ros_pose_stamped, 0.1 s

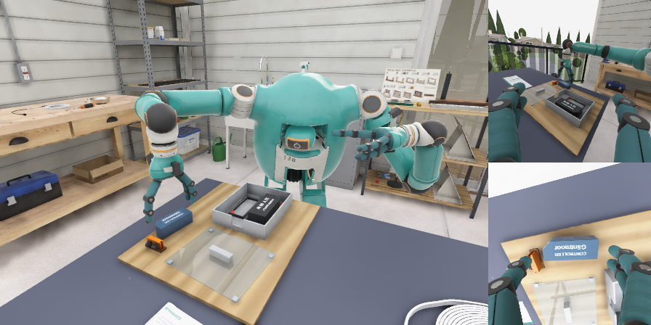R 531 -378 79, 1 0 -100, -84 54 -1, 116, tips 0 -67 146, 12 66 147, -12 66 147. L 413 86 231, 19 -98 -7, -98 -20 5, 126, tips 0 75 145, 12 -74 147, -12 -74 147. Camera 1139 -125 454, -92 -9 -37, -9 100 0
right_pose: {position: {x: 0.5309, y: -0.3781, z: 0.0791}, orientation: {x: -0.479, y: 0.878, z: -0.002, w: 0.003}}
right_gripper: {position: 0.1160}
right_thumb: {thumb_x: 0.0000, thumb_y: -0.0672, thumb_z: 0.1456}
right_index: {index_x: 0.0115, index_y: 0.0659, index_z: 0.1467}
right_middle: {middle_x: -0.0115, middle_y: 0.0659, middle_z: 0.1469}
left_pose: {position: {x: 0.4129, y: 0.0861, z: 0.2306}, orientation: {x: 0.577, y: -0.450, z: 0.515, w: 0.447}}
left_gripper: {position: 0.1261}
left_thumb: {thumb_x: 0.0000, thumb_y: 0.0752, thumb_z: 0.1454}
left_index: {index_x: 0.0115, index_y: -0.0741, index_z: 0.1465}
left_middle: {middle_x: -0.0115, middle_y: -0.0741, middle_z: 0.1465}

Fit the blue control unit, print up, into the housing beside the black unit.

right_pose: {position: {x: 0.5303, y: -0.3769, z: 0.0761}, orientation: {x: -0.479, y: 0.878, z: -0.003, w: 0.003}}
right_gripper: {position: 0.1162}
right_thumb: {thumb_x: 0.0000, thumb_y: -0.0668, thumb_z: 0.1460}
right_index: {index_x: 0.0115, index_y: 0.0663, index_z: 0.1467}
right_middle: {middle_x: -0.0115, middle_y: 0.0663, middle_z: 0.1468}
